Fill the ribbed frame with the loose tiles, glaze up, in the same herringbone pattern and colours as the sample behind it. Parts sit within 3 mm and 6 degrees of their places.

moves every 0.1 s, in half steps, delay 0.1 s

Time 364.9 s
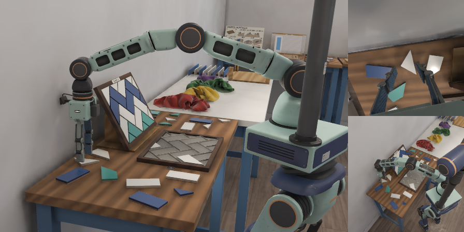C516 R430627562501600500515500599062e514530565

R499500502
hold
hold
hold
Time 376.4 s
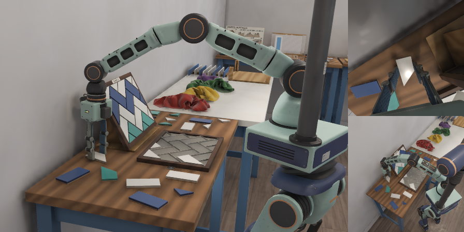C516 R439631578500600500551500586047e517521571

R532452491500474500500
R554454488500454500500
R571468489500440500500
R578484491500430500500
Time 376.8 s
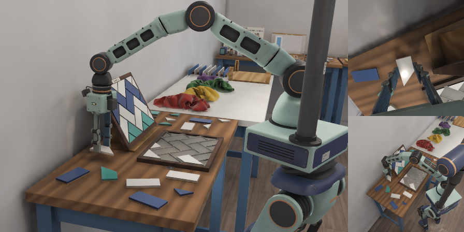C516 R447622576499600500528500596047e525507572

R576496497501428498500
R573500502501428498500
R569500507501426498500
R567500515500426500500
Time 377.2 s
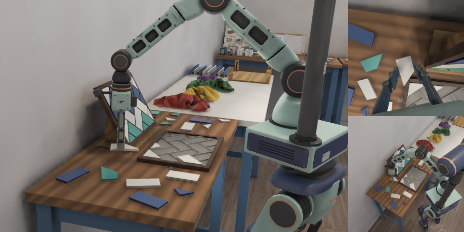C516 R465621576500600500468500595047e535497577

R562500522500426500500
R559500527501426498500
R555500532501426498500
R552498540500426500500
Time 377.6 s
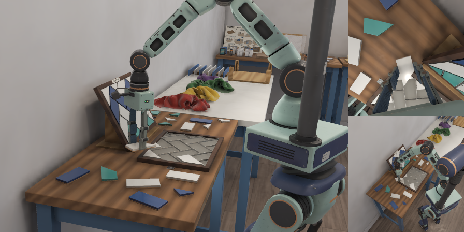C516 R477621580500600500426500568047e543491585

R548498547500426500500
R544500552501426498500
R539502556501426498500
R534500563500428500500
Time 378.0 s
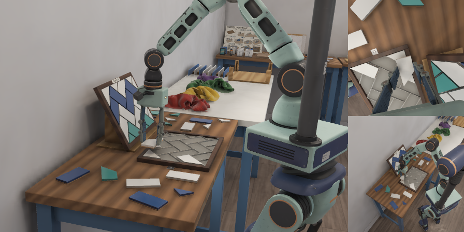C516 R487621591500600500402500518047e551489595

R532500569500428500500
R529500572500430500500
R520502561500444500500e524508537
R513504550500456500500
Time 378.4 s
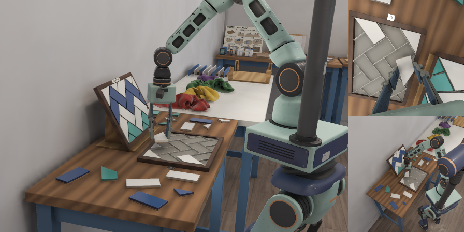C516 R494621606500600500406500466047e558491605

R507510532503472499500
R503514516502486501500
R501512504
R501508503
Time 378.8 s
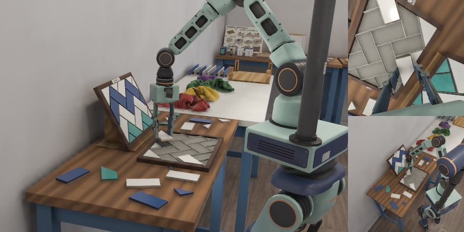C516 R495624611500600500414500450047e558492608

R502506501
R500504500
hold
hold
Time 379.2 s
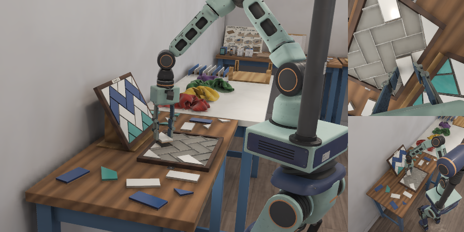C516 R495625612500600500413500450047e558493608

hold
R501506496
R504512495
R503512497
R501510498
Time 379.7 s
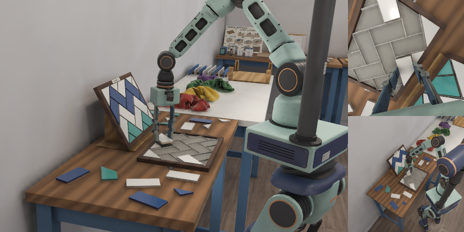C516 R496626611500600500413500450047e557494609

R500508500
R500506500500500500510
R500502500500500500509
hold
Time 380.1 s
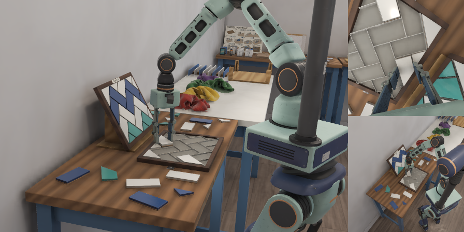C516 R496628611500600500413500450050e557494609

hold
R500496500
R499480496
R492466487500504500507
